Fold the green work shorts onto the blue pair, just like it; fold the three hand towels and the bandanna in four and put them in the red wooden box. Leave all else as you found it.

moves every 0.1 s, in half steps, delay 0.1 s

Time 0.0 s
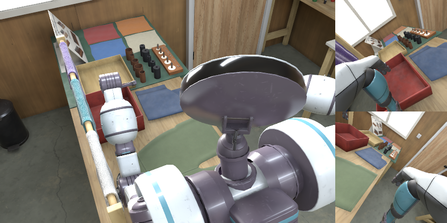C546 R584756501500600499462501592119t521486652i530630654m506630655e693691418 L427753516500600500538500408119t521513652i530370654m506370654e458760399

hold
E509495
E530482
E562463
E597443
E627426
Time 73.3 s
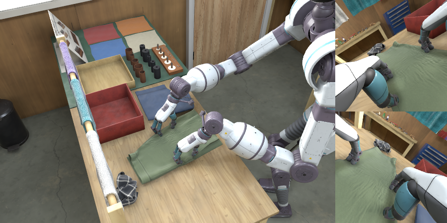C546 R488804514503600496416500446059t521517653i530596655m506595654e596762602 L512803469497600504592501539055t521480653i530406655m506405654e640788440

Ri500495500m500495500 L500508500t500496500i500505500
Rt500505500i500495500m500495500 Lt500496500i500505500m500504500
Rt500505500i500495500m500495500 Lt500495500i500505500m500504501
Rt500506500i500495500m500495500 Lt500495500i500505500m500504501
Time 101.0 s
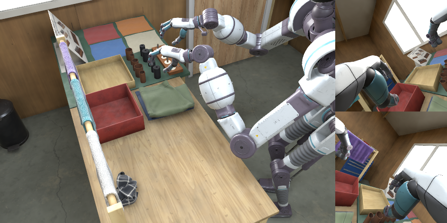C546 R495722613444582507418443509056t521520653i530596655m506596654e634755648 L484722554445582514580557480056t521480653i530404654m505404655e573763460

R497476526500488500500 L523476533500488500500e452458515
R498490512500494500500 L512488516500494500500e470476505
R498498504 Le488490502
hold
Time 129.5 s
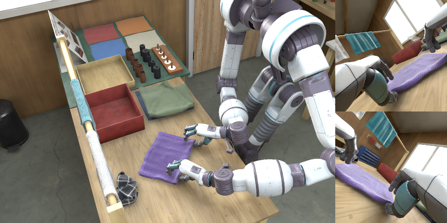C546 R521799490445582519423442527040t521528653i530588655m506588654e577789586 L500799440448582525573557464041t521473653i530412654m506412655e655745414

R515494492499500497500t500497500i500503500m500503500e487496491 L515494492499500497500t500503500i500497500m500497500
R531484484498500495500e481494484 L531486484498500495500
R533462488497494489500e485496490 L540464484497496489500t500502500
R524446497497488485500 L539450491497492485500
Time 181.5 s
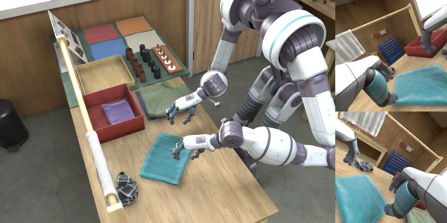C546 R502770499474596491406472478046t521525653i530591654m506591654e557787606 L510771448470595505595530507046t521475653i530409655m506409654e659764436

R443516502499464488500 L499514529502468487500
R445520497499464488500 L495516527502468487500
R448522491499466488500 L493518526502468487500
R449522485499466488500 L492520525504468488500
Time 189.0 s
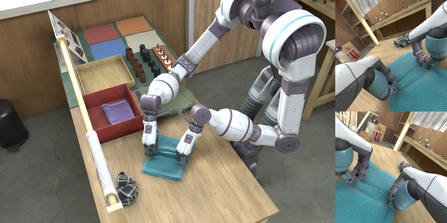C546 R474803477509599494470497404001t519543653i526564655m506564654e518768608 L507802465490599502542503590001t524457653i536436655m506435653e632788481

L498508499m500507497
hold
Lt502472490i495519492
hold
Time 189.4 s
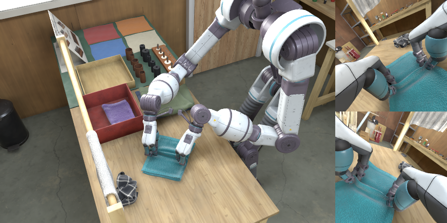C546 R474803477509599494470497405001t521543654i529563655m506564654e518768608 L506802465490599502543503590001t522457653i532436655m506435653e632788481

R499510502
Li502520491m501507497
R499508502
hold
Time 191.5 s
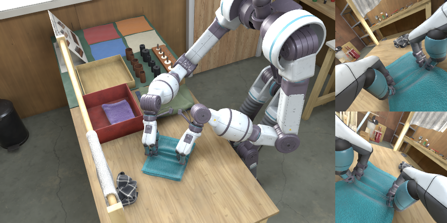C546 R474802477510599494471497404001t521543654i530563655m506564654e517768609 L506801465489599502543503590000t518457654i528437655m506436654e632789481

R500418504489500503500 L501422498490504506500e481496479
R500412504487502504500 L502414501488504505500e476496476
R500414509486504506500 L501414503486506506500e472496476
R498414517486506506500 L498416508484506505500e469496482
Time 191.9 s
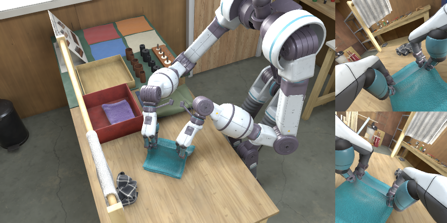C546 R474786477507599486471488405000t521543654i530563655m506564654e516766612 L506785465485599495546511588000t518457654i528437655m506436654e628788477

R499418529486508506500 L496420516486508506500e464496484
R498422544487512507500 L494424529488510505500e463496485
R499436555490514506500 L493436539491516504500
R497444568491518504500m500492496 L491444549492518503500
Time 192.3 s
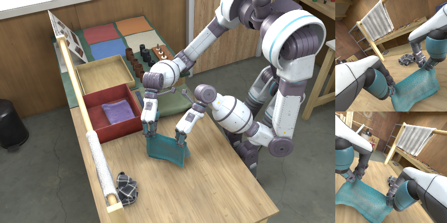C546 R474770483501597477465479409000t521543654i530564655m506565654e517766620 L505769468480597487550522584000t519456654i528437655m506435654e620787474

R497454575494518504500 L488456554494518504500
R496462581494518504500 L485464560494518504500i501521491
R495468585494518504500 L484470562494518504500m501509496e470500505
R495476588494518504500 L485478564494518504500e472498506
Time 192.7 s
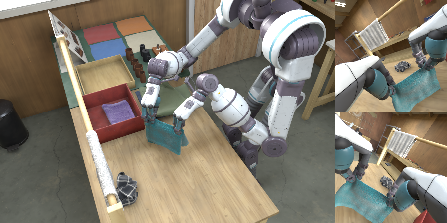C546 R473761496496596472456473414000t521543653i530564655m506564654e520767629 L502760478476596485558527577000t519456654i528436655m506435654e615787475

R495482588496518503500 L484482566496518503500e472500510
R496486586500518500500 L481486567500520500500e471500517
R496488586503518499500 L480490566501520498500e468500519
R495492588504520497500 L480492566504520497500e468500522
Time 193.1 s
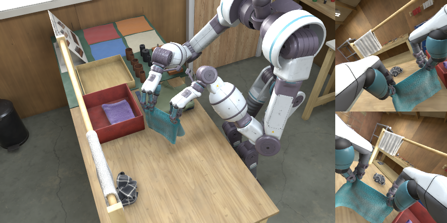C546 R472757513491595470446470421000t520543653i530564655m506564654e528766644 L499756491473595485567530568000t519456654i528436655m506436655e609787477

R495496588504520497500 L479496568505522496500e470500523
R495498588504520497500 L478498570504522497500e470498523
R494500587504520497500 L475502570504522497500e470498523
R494504587505520496500 L475504570504520497500e471500526
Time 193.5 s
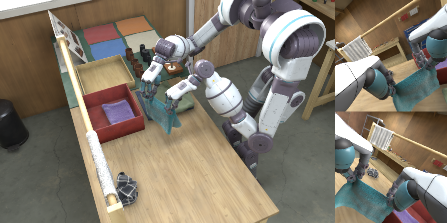C546 R471756531489596473435472429000t520543653i530563655m506564654e534764657 L494755505473596490577527558000t520456654i528436655m506436654e602787481

R492502586504520497500 L474502572504520497500e470498527
R492504586504520497500 L473504574504520497500e469496529
R491502588504518497500 L472504576505518496500e467496533
R489502587503516495500 L472502576505516496500
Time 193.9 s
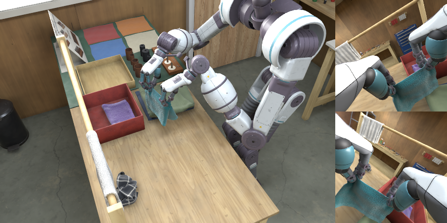C546 R469756550487596477424476440000t520543653i530563655m506564654e544759672 L488755521474597496585524546000t520456654i528436655m506436654e594786488

R487502586504514493500 L470502577503514495500
R484504584504514493500 L465504577504514493500
R476502582505514494500 L460504574505516491500e452488541
R463504573506514492500 L447506567506516492500e439480514
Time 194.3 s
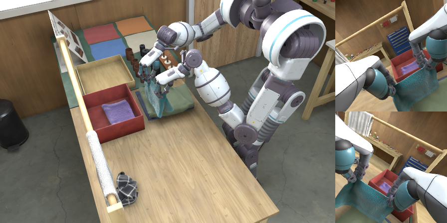C546 R466757568489597480417480447000t520543653i530563655m506564654e550752684 L482756537478598501590520538000t520456654i528436655m506436654e585784497

R449508559506514492500 L437510553506516492500e428472488
R433514533505510489500 L422516530505510489500e422466471
R423518510506506488500 L416520506506506488500e422462464
R418520489506502488500 L414522487508504488500e435464469
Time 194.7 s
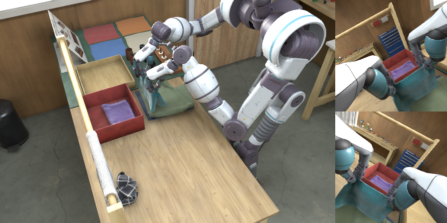C546 R455759578494599484412488453000t519543653i530563655m506564654e544748683 L469758546485599505594512531000t520457654i528436655m506437654e570778493

R420524477506502488500 L416526475508502488500e443464457
R422526469504502488500 L420528468508502488500e441456440
R424528463504500488500 L423532465506502488500e440448424
R427538463506500488500 L426540464506500488500e444444422
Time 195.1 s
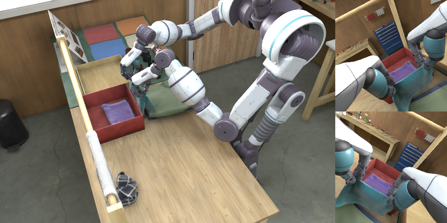C546 R439764573503599488411498454000t519543653i530563655m506564654e529750672 L453763541494599509595503530000t520457654i528436655m506437654e558769483

R431540467506500488500 L429542463507500486500e448442426
R441546474505500487500 L439546471509500487500e459454448
R452546484504500488500 L450546479508500488500e474474480
R467538494505500491500 L466542492507500490500e487490503
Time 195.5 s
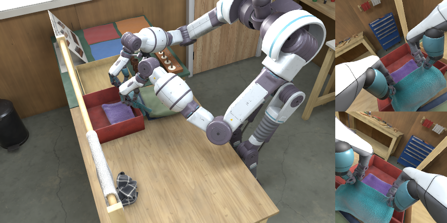C546 R426773567514599492412509454000t519543653i530563655m506564654e519751659 L440771535504599513595492530000t520457654i528436655m506437654e549760473

R482530500503500495500 L479532498504500493500e494498508
L491518500e498500504
R499506502
L500502500502500501500
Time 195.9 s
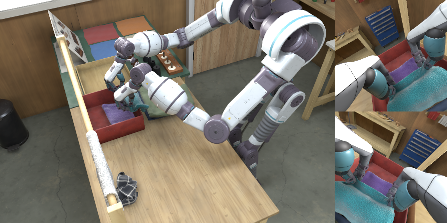C546 R423778567517598494412513454000t519543653i530563655m506564654e517752657 L437777535508598515595488529000t520457654i528437655m506437654e548759474

L500502500
hold
hold
hold
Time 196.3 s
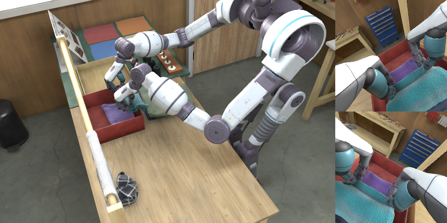C546 R423778567517598494412512454000t519543653i530563655m506564654e517752657 L437777535508598516595488529000t520457654i528437655m506437654e548760474

hold
hold
hold
hold
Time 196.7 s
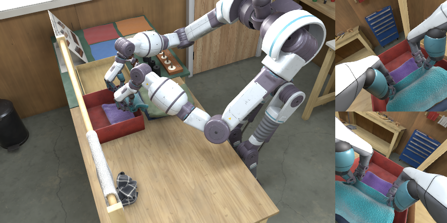C546 R423778567517598494412512454000t519543653i530563655m506564654e517752657 L437777535508598516595488529000t520457654i528437655m506437654e548760474

hold
hold
hold
hold
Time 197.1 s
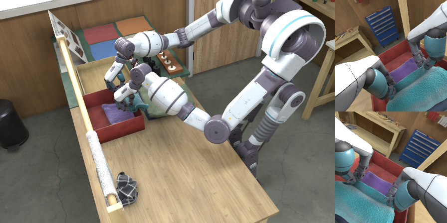C546 R423778567517598494412512454000t519543653i530563655m506564654e517752657 L437777535508598516595488529000t520457654i528437655m506437654e548760474

hold
hold
R495506497501500498500 L495506497501500498500
R489512495503500495500 L487512495502500496500
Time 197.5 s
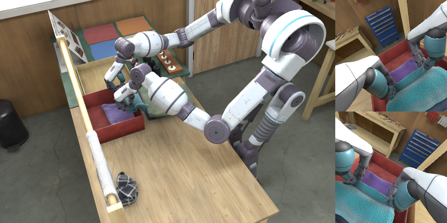C546 R423778567517598494412512454000t519543653i530563655m506564654e517752657 L437777534508598516595487529000t520457654i528437655m506437654e548759474

R481520493504502493500 L480520492502498492500
R476522490504502493500 L473522491504498493500
R472524488504500493500 L470524489504500493500
R472524488505500491500 L470524489504500493500
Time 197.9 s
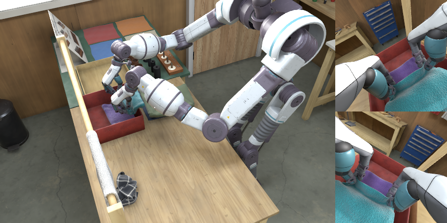C546 R419782565521598496412517455000t519543653i530562655m506564654e514751653 L433781533512598518594483530000t520457654i528437655m506437654e546758475

R472524488503500490500 L471524490503500490500
R471522487503500490500 L471524490505500491500
R468522488504500493500 L470522489504500493500
R469522486505500491500 L469522486504500493500
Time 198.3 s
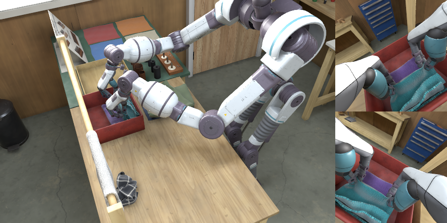C546 R413787562529596499414525455000t519543654i530562655m506564653e507750644 L426786531519596521592475529000t520457654i528437655m506437654e541755478

R470522489505500491500 L469520486503500490500
R468518488504500493500 L469518486505500491500
R469520486503500495500 L468518488504500493500
R468518488502500496500 L469520486
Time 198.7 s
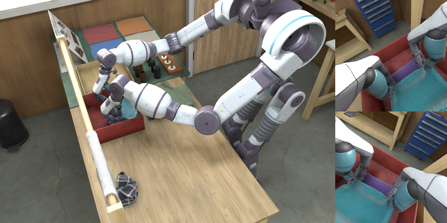C546 R408791560534594501416531456000t519543654i530562655m506564653e503748638 L421790528525594524591469528000t520457654i528437655m506437654e537751480

R471514487502500496500 L470514489501500498500e478472500
R472512488 L475514492501500498500e479472494
R478508491501500498500 L478508491501500498500e480472492
R485508494 L486508493e486480493
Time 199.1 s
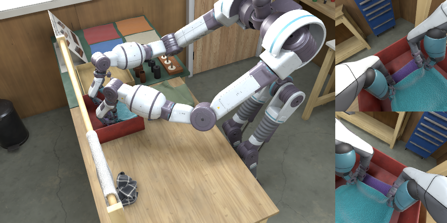C546 R402793558536593502416534457000t519543654i530562655m506564653e499746631 L415793526527593524590466528000t520457654i528437655m506437654e533746481

L491502495e492488494
Le497496496
R500500500
hold
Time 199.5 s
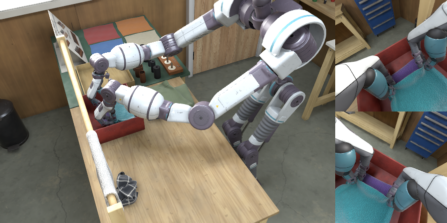C546 R401794557537593502417534457000t519543654i530562655m506564653e497745629 L414793525528593524590466528000t520457654i528437655m506437654e531743480

hold
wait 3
L498500499
R498498499t504522492i499488495m500498498 Lt503477492i501513495m500502498
Rt503504498i500508501m500511501 L498498499t502495497i501494500m500489500
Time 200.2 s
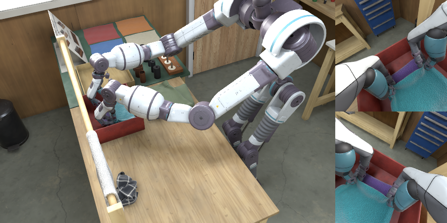C546 R401794557537593502417534457000t519543654i530562655m506564653e497745629 L414793525527593524590466528000t520457654i529437655m506437654e531743480

R496498498t502489499i500520500m500516500 L498498499t501512499i501481500m500483500
Rt502484500i500521500m500521501 L496498498t501516500i499479500m500479501
R496498498t501484501i500518500 Lt501517500i500482499m500485500
Rt500493501i500509500m500507501 L497498501t500507500m500493500
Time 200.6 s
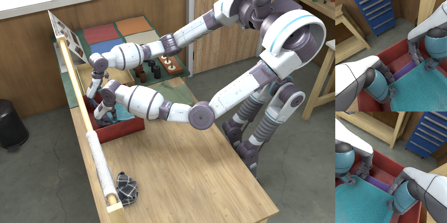C546 R400794557537593502417534457031t521532653i529582655m505584654e497745628 L413793525527593524590466528031t522468653i530418655m506417654e530742480

R498498499t500499500i500502499 L497498501t500501500i500497499
hold
R498498499 L498498499i500501500e494490490
L498498499e492486485
